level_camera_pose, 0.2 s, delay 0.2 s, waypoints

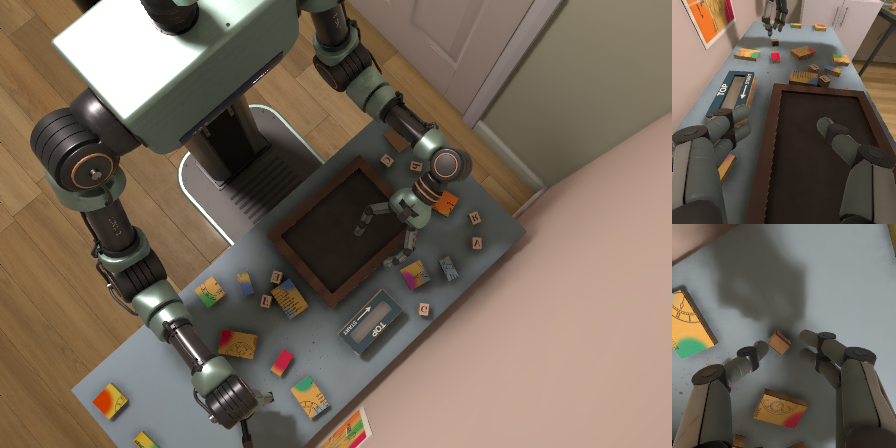R -189 1304 -173, -3 99 -17, -95 -8 -29, 34, tips 0 -26 146, 12 25 146, -12 25 147. L 85 1259 166, -61 50 -61, -71 0 71, 74, tips 0 46 146, 12 -45 147, -12 -45 146. Base. Camera 1361, 0 99 17, 100 0 0
R453826207497599483405492471034t500500500i500500500m500500500 L521815291439550439429500571074t500500500i500500500m500500500 B500500500

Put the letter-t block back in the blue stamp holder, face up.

R452826206496600499400496496033i500499500 L521815292439550439429500571075 B501499500
